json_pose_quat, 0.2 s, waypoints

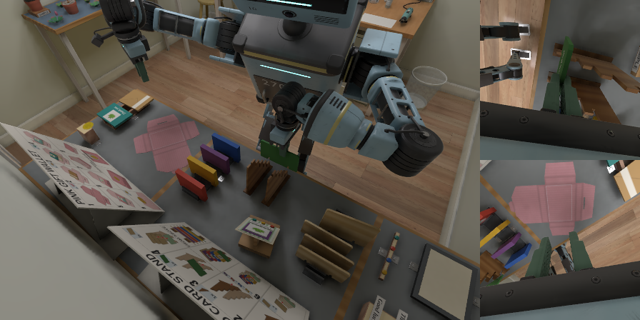R 382 -409 300, 0 0 -100, -52 -85 0, 28. L 362 85 139, 1 4 -100, 99 -15 0, 4. Base. Camera 890 211 785, -54 -29 -79, -44 90 -3
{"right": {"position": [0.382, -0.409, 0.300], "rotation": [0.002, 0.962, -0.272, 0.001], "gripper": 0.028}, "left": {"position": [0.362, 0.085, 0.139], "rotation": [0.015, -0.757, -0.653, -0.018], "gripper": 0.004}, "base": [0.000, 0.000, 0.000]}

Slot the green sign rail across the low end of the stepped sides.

{"right": {"position": [0.382, -0.409, 0.301]}, "left": {"position": [0.361, 0.079, 0.122], "rotation": [0.012, -0.757, -0.653, -0.016], "gripper": 0.000}}
